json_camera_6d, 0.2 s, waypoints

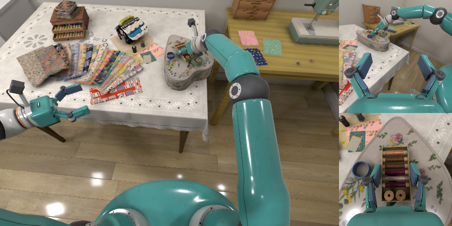R 77 -314 816, -33 -20 92, 89 -40 23, 59. L -254 -48 493, 87 -39 31, 50 68 -54, 96. Camera 637, 0 -51 -86
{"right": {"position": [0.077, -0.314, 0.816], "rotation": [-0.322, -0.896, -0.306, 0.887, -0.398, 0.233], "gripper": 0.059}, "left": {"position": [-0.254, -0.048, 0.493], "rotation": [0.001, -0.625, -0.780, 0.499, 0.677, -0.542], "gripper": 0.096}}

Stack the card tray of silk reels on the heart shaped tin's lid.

{"right": {"position": [0.077, -0.315, 0.815], "rotation": [-0.322, -0.896, -0.306, 0.887, -0.398, 0.233], "gripper": 0.055}, "left": {"position": [-0.254, -0.048, 0.493], "rotation": [0.001, -0.625, -0.780, 0.499, 0.677, -0.542], "gripper": 0.096}}
